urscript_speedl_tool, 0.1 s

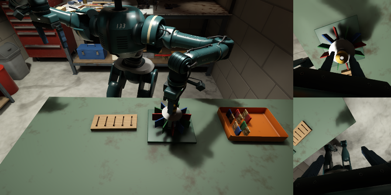R -418 289 685, 0 100 0, -91 0 41, 110. L 108 467 450, 0 100 0, -53 0 -85, 44. Base. Camera 598, 0 67 74, 100 0 0

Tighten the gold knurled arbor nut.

speedl(in_tool([0.000, 0.000, 0.000, 0.00, 0.00, 0.00]), a=5) # right
rq_move(0) # right
speedl(in_tool([0.000, 0.000, 0.000, 0.01, 0.00, -2.15]), a=5) # left
rq_move(154) # left
set_base([0.000, 0.000, 0.00])
